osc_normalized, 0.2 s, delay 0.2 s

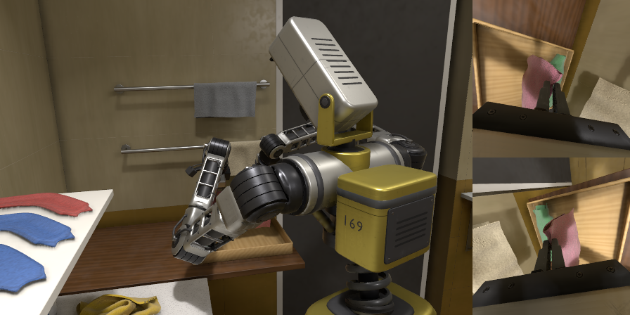R 465 -59 201, 56 -16 -82, -77 27 -58, 5. L 522 99 202, 56 -14 -82, 77 -28 58, 8. Base. Camera -470 558 571, 85 -47 -23, -49 -87 -3

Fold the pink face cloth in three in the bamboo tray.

[0.000, 0.000, 0.000, 0.000, 0.000, 0.000, 0.89, 0.000, 0.000, 0.000, 0.000, 0.000, 0.000, 0.92, 0.000, 0.000, 0.000]
